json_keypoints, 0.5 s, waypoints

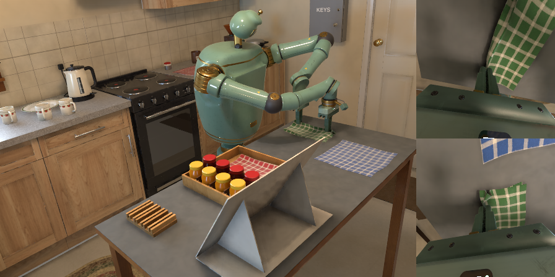R 499 113 29, -1 0 -100, -8 -100 0, 3. L 338 137 29, 1 0 -100, -7 -100 0, 2. Base. Camera 1128 -1397 716, -62 67 -40, 75 65 -9
{"right": {"points": [499.5, 112.7, 149.5, 499.5, 124.5, 29.5, 497.7, 101.8, 29.5]}, "left": {"points": [336.6, 137.1, 149.3, 336.8, 125.8, 29.3, 338.5, 148.1, 29.3]}, "base": [0.0, 0.0, 0.000]}

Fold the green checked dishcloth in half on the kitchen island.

{"right": {"points": [499.7, 117.4, 148.0, 500.1, 129.9, 28.1, 498.2, 106.5, 27.9]}, "left": {"points": [337.3, 141.9, 147.0, 337.6, 130.4, 27.0, 339.3, 153.5, 27.1]}}
